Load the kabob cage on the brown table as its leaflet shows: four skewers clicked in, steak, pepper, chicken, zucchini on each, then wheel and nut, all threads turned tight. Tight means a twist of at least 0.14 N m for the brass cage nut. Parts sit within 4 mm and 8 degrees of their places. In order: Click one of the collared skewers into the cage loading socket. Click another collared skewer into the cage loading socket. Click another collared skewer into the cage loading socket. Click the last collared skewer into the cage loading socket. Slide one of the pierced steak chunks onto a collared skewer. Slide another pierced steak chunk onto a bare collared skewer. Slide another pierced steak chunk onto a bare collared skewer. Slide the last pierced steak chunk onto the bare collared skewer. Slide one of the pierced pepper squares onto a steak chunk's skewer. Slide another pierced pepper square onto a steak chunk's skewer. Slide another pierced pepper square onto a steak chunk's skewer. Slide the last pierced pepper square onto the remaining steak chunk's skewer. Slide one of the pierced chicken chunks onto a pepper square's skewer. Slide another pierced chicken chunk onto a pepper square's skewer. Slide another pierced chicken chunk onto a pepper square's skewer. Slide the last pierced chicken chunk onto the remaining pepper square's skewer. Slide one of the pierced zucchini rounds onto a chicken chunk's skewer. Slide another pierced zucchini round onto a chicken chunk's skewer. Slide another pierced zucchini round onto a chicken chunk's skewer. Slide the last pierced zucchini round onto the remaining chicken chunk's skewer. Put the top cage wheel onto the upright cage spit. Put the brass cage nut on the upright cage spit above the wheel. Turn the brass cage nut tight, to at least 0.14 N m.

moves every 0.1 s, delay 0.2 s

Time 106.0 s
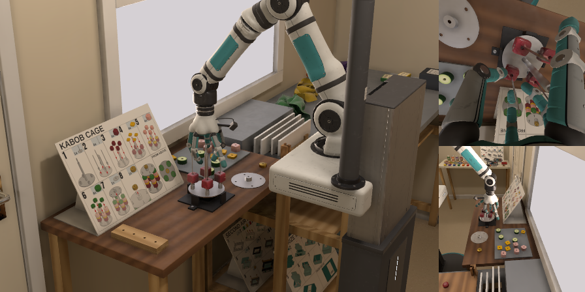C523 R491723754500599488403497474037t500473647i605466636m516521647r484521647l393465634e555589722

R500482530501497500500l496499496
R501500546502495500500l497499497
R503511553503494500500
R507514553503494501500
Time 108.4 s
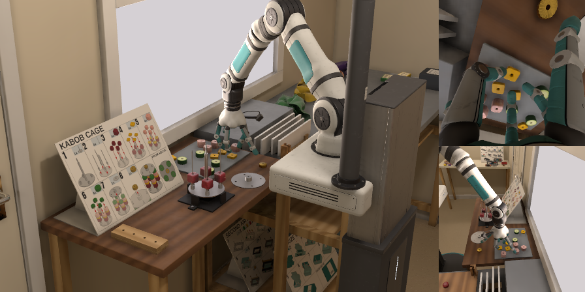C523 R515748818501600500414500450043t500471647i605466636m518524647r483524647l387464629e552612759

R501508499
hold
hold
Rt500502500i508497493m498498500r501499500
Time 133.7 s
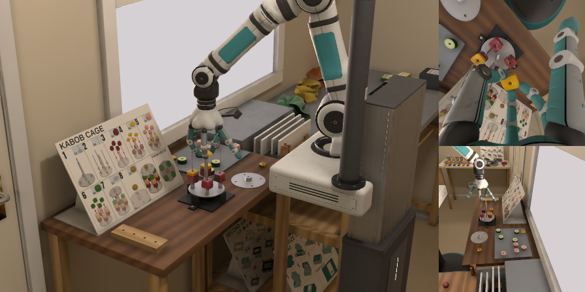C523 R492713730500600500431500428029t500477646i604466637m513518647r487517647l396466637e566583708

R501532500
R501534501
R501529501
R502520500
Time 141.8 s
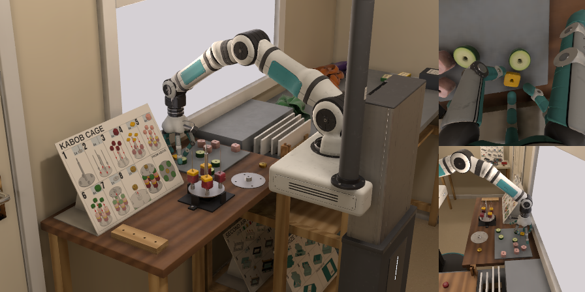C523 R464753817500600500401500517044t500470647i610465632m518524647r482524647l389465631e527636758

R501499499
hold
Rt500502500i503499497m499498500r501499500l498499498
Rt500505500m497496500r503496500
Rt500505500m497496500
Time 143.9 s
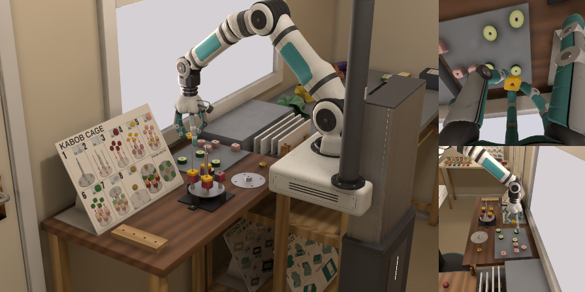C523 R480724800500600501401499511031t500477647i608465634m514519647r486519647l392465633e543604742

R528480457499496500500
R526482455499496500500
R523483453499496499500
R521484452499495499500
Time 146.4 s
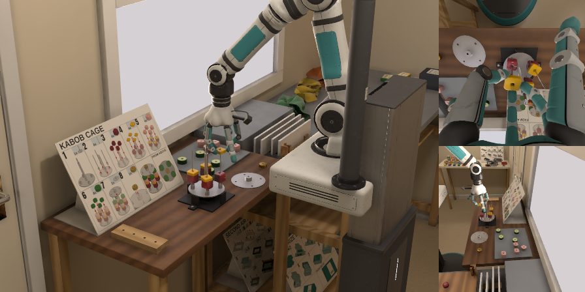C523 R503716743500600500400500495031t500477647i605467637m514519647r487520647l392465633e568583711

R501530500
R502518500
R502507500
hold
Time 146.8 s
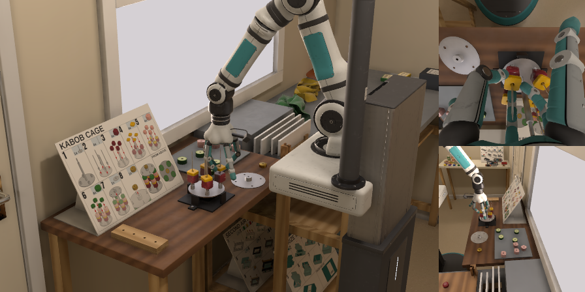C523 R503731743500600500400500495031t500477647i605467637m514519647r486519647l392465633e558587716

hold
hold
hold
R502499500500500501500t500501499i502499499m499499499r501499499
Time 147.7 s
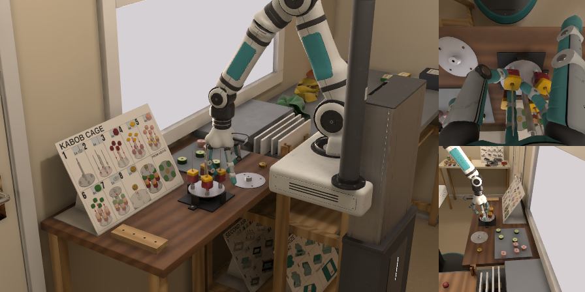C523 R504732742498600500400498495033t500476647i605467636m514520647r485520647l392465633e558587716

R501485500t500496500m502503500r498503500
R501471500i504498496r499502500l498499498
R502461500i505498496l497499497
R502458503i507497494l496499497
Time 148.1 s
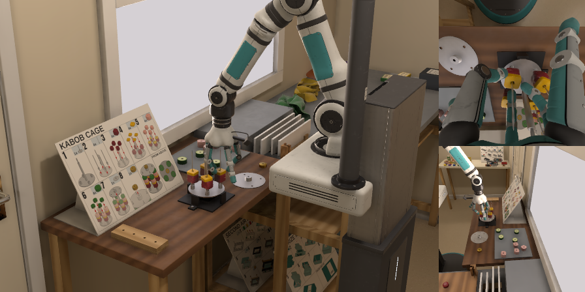C523 R503728743498600500400498495038t500473647i604467637m516522647r484522647l392465633e563585714

R504466515
R506479528l497499497
R507493542i503499497
R509503551500500499500
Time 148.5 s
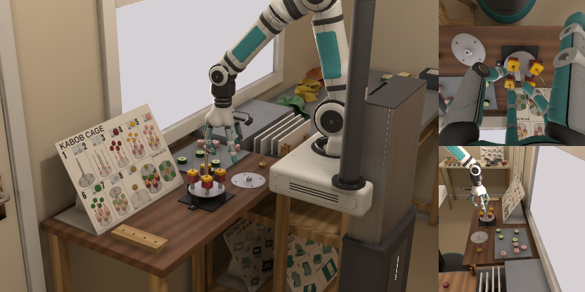C523 R504712747498600500400498495041t500472647i610464632m516523647r484522647l389464631e572582710

R510508554
R510510554i503499497
R510510554
R510511554
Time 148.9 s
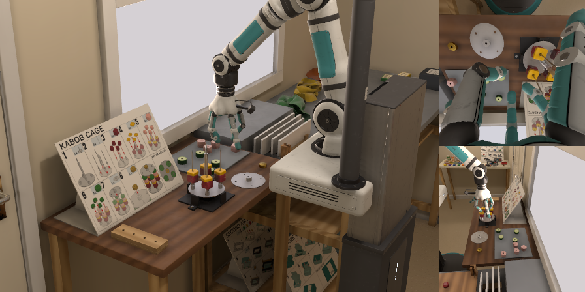C523 R508714768499600499400498495041t500472647i610464632m516523647r484522647l388463630e566585720

R510512553
R510512553501501499500
R510513553
R510514552
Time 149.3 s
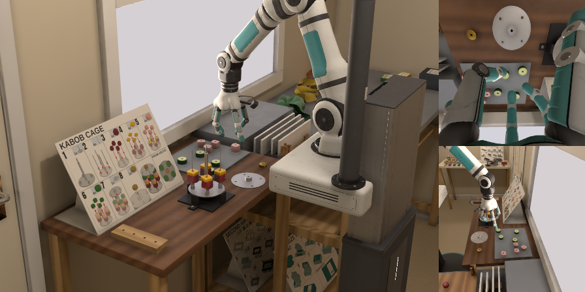C523 R512719792499600499400499495041t500472647i611464630m516523647r484522647l388463629e561591734

R510516551
R509517551
R509520549
R508522544
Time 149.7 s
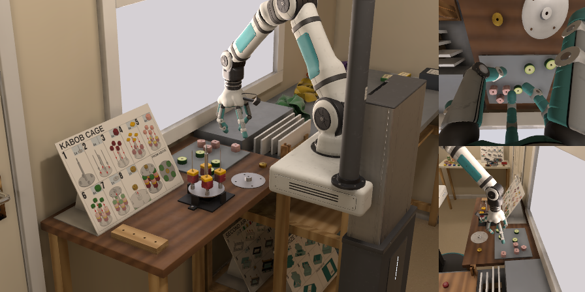C523 R515725815500600499400500496041t500472647i612464630m516523647r484522647l388463629e558601750

R506522531
R504518518
R502510507
hold
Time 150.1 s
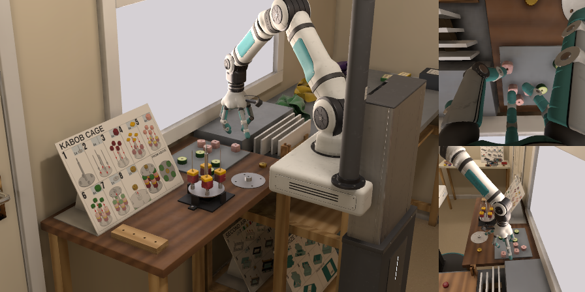C523 R518735832500600499400500496041t500472647i612464630m516523647r484522647l388463629e556611761

hold
hold
hold
R500499499
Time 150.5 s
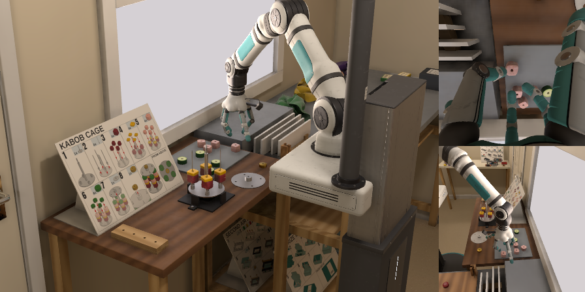C523 R518736833500600500400500496041t500472647i612464630m516523647r484522647l388463629e556612761

R499499499
hold
hold
R501499499
hold
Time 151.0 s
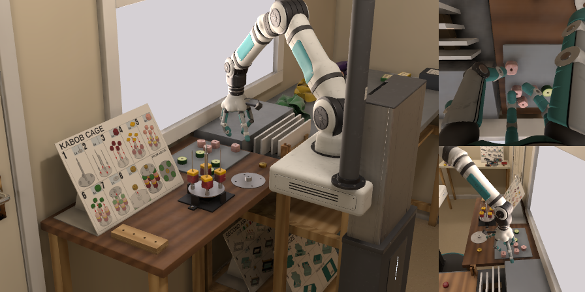C523 R518736833500600500400500496041t500472647i612464630m516523647r484522647l388463629e556612761

R501504499t500498500m501501500r499502500
R501515499
R502523499
R502525499
R501522499
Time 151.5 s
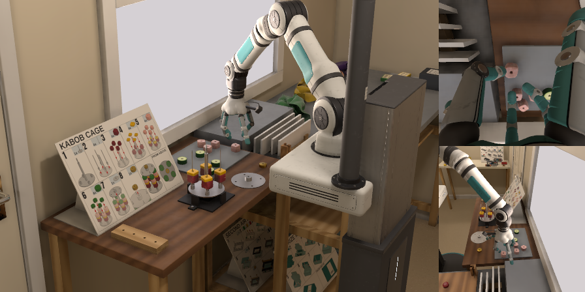C523 R518742833500600500400500496044t500470647i612464630m517524647r483524647l388463629e555615763

R500518499m500500499
R501512499
hold
R501500499
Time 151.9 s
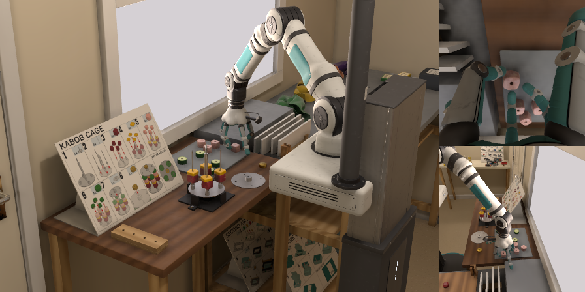C523 R518751833500600500400500496044t500470647i612464630m517524646r483524647l388463629e554619766

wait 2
Rt500504499i501500499m499498500r503496499
Rt500506499m498497500r504495499
Rt500505500
Rt500504500i502499498m497497500r503496500
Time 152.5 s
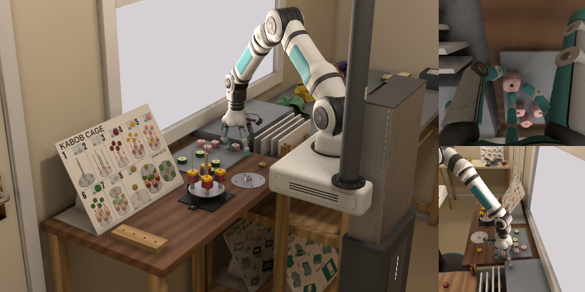C523 R518751833500600500400500496041t500472647i611464631m517523646r484523647l388463629e554619766

Rt500504500m498497500r502496500
Rt500505500m498496500r502496500
Rt500499500m498496500r499500500
Rm497496500
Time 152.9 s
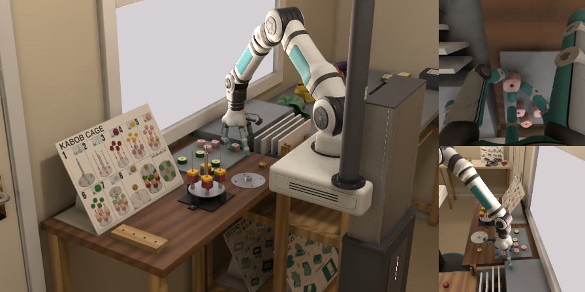C523 R518751833500600500400500496031t500477647i611464631m514520646r487519647l388463629e554619766

Rt500504499m499500500r502497499
Rt500507498i499500501m500500499r503496498l503501503
R500492500t500506499i498501502m500500499l505502504
R500478500t500504498i497501503m499498498
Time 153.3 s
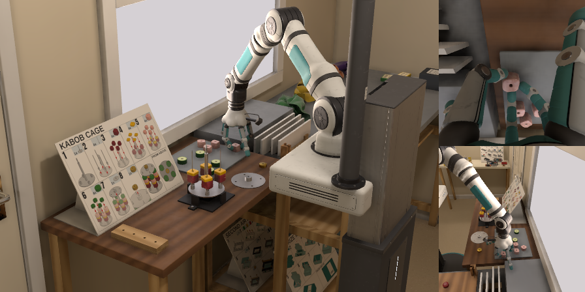C523 R518751833500600500400500496029t500477647i612464630m513517647r486519647l388463630e554619766

R499465495l503501503
R497457488i498501502l503501503
R493456478500500499500
R490461467m499499500l501500500
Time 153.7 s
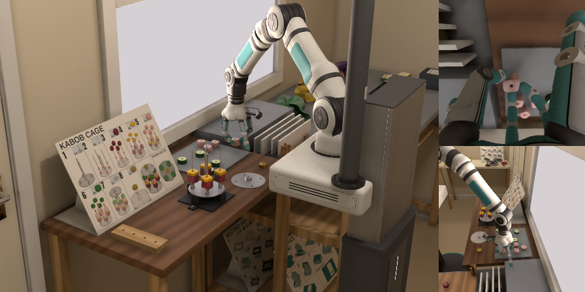C523 R518740832499600500400499496029t500478647i609465633m513517646r487519647l392465634e556611761

R487467459500501500500
R485472456
R484475455499501500500l502501501
R484477454
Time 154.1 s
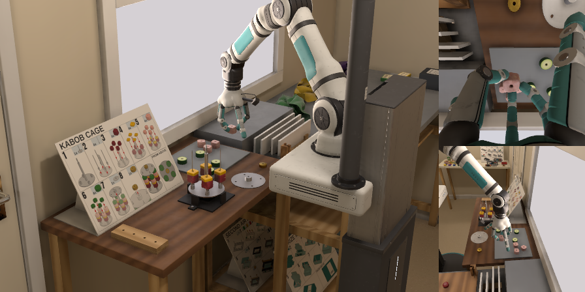C523 R513724817500600501400500497029t500478647i608465634m513518646r487519647l394466635e557599746

R485480452499501500500
R485481452
R484482452499501500500
R483483451
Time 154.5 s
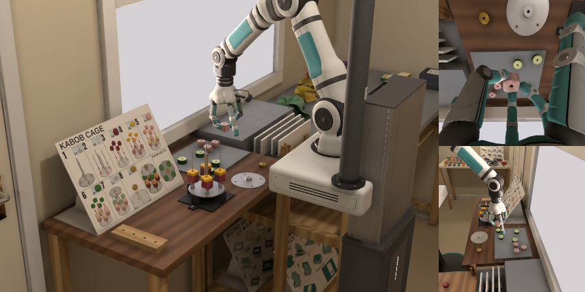C523 R506715796500600500400500498029t500478647i608465634m513517646r487519647l396466636e560591732

R484485451499501500500
R484486451
R484486452
R484487454500501501500
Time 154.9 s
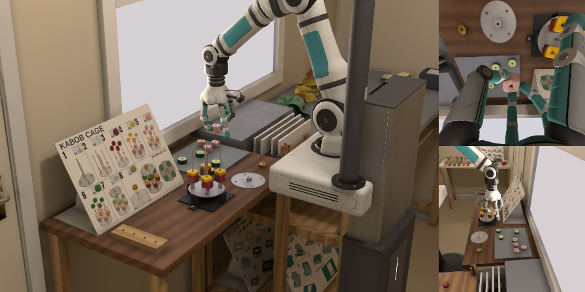C523 R498708775500600500400500500029t500478647i608465634m513517646r487519647l396466636e563586720

R487490461m498500500r503496499
R492493472499501500500
R496495484
R499498494
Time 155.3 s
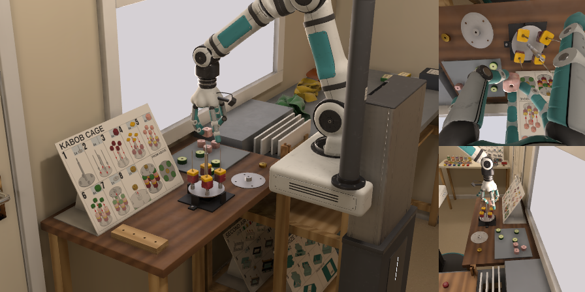C523 R492703756500600501400500501029t500478647i608465634m513518646r487519647l396466636e566584713

hold
hold
hold
hold
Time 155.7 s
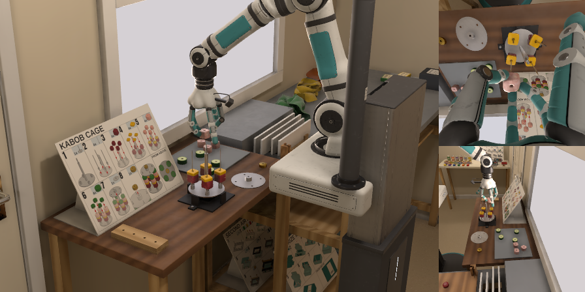C523 R491703753500600500400500501029t500478647i608465634m513518647r487519648l396466636e566584713

hold
R502499501
hold
hold
R502499500
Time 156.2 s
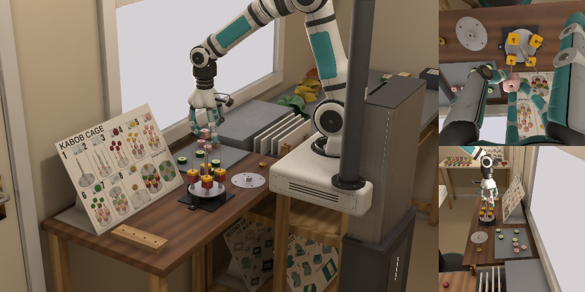C523 R491703753500600500400500501029t500478647i608465634m513518647r487519648l396466636e566584713

hold
R502500500
R503506500
R503512500
R502513500
R501512500
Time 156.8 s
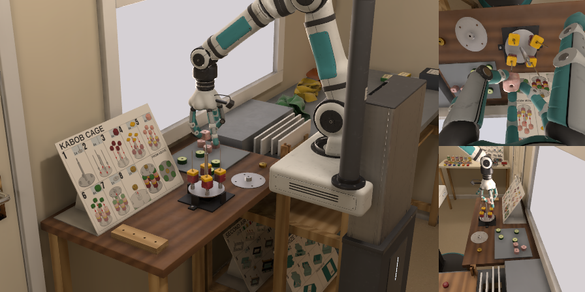C523 R491706753500600500400500501029t500478647i608465634m513518647r487519648l396466636e564584714

R502515500
R502520500
R502528500
R502534500
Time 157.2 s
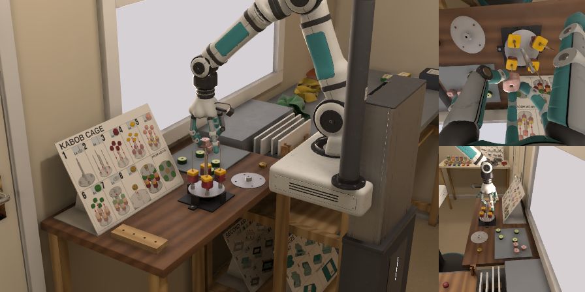C523 R491713753500600500400500501029t500478647i608465634m513518647r487519648l396466636e561586716

R501531501
R501522501
R502511500
hold
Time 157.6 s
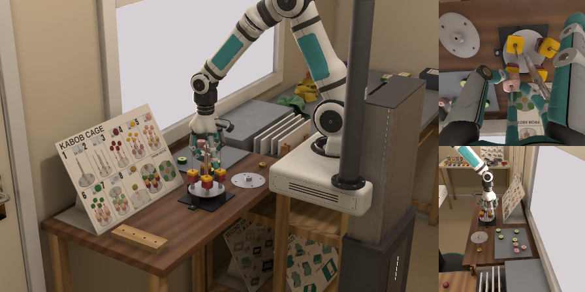C523 R491727753501600500400501501029t500478647i608465634m513518647r487519648l396466636e553590720

hold
hold
R501499500499500500500t500502499m499499499r502496498
R501499501498500500500t500501500m500499500r501499500
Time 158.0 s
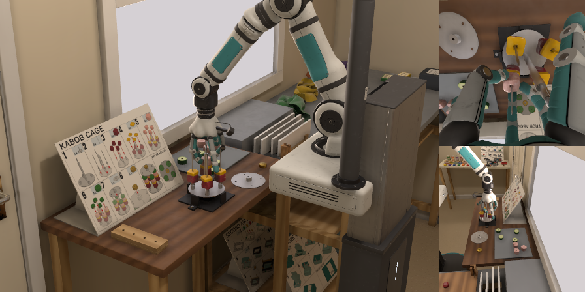C523 R491727753500600500400500501029t500478647i608465634m513518647r487519648l396466636e552590720

Rt500499500m500501500r500501500
Rm500501500
Rt500499500m501501500r499501500
R501497500t500499500m501502500
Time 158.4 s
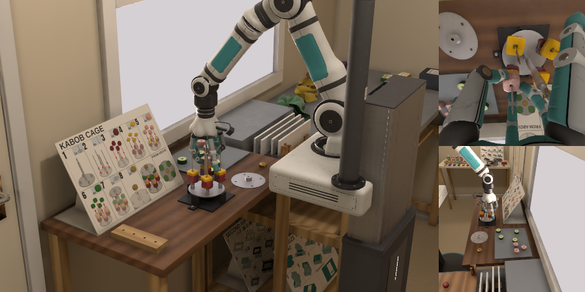C523 R491727753500600498400500501031t500477647i608465634m513519647r487520648l396466636e552590721

R501486500t500497500m502503500r498502500
R501473500r498503500
R502463500i501500499r498502499l497499498
R502462504500499500500i503499497l494498496
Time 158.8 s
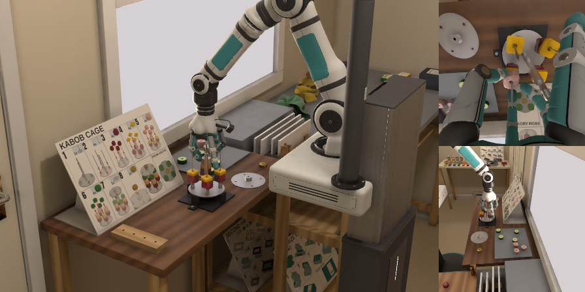C523 R491721753500600498400500501036t500474647i608465634m515521647r485522648l396466636e556588719

R501476522500497500500i504499496r499499499l494498495
R500493541500494500500i504498497l495498496
R499504551499493500500l496499497
R499507553500493500500i504499496
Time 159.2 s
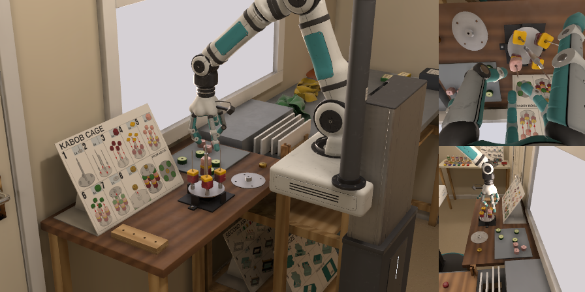C523 R491711762500600499400500496038t500474647i609465633m515522647r484522647l390464632e559587719

R500508551501493500500i503499497l499500499
R500509550501493500500
R500509550501493500500
R500510551501493501500l498499498
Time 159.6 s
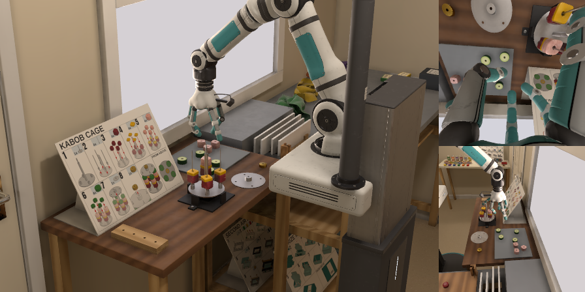C523 R490715785500600498401500486038t500474647i612464629m515522647r484522647l389464631e553593732

R500511551501493501500
R500512550501493500500
R500513549502493500500l499500499
R500513549502493501500
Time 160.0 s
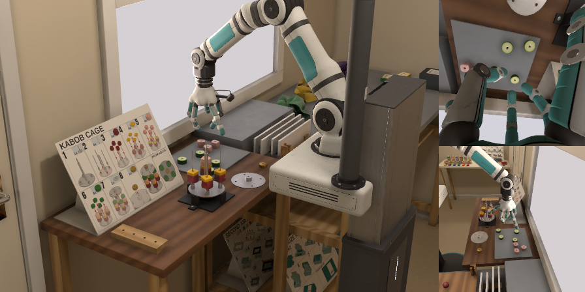C523 R490720807500600498403500475038t500474647i613463629m515522647r484522647l387463629e548603745

R500514548501493501500
R499516548501494500500
R499519546501494500500l498499498
R499521541501494500500
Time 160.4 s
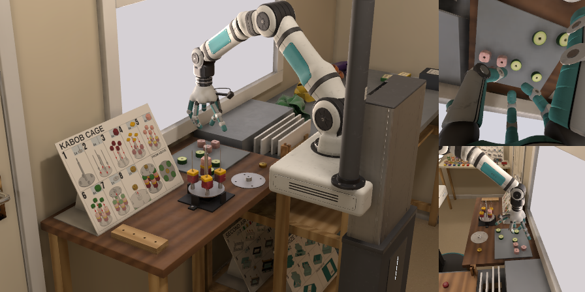C523 R489727829500600499406500465038t500474647i613463629m515522647r484522647l389464631e544617758

R500520528501496501500
R500516515501498501500l500500499
R501508506
Rl499500499
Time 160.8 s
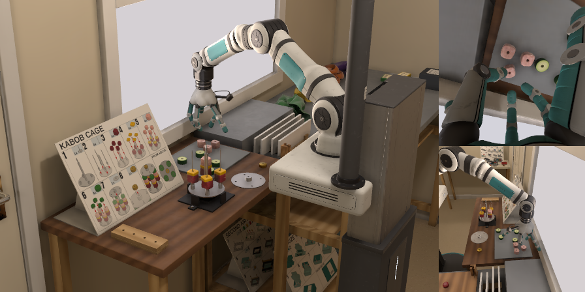C523 R489736843500600499409500459038t500474647i613463629m515522647r484522647l387463629e542630767

Rl498499498
hold
Rl497499497
hold
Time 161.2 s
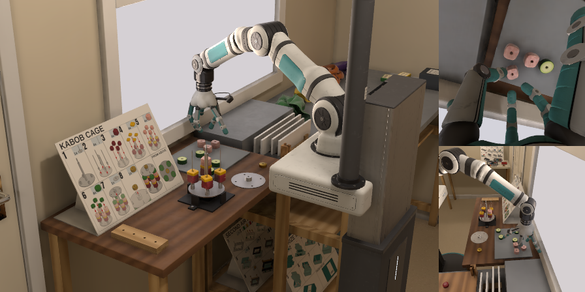C523 R489736843500600500409500459038t500474647i613463629m515522647r484522647l389464631e542631767

R500499499
R500499498
R500499498
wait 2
R498509500500501500500t500499500m501501500r500501500
